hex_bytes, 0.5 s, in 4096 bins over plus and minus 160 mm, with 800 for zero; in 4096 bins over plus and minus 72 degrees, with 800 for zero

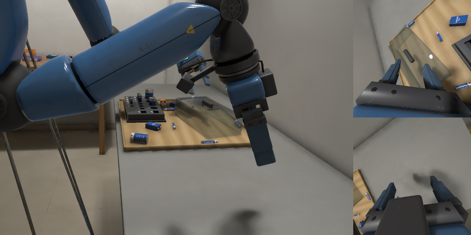R 152 183 446, 41 91 8, -7 12 -99, 94. L 92 214 983, 31 75 -58, -75 57 34, 59. Base. Camera 1121, 2 32 95, 100 -7 0

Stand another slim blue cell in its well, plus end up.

800800800800800800000611481ADD5397A3AF0604800800800
